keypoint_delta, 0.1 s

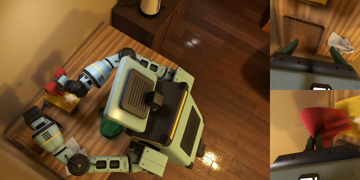R -337 1176 510, -73 53 43, 45 85 -27, 7. L -372 1223 262, 0 100 -1, 86 0 -51, 108. Base. Camera 1412, 9 92 37, 100 -10 0

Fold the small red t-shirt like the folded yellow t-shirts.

R500500500502503499498496501 L500500500 B500500500
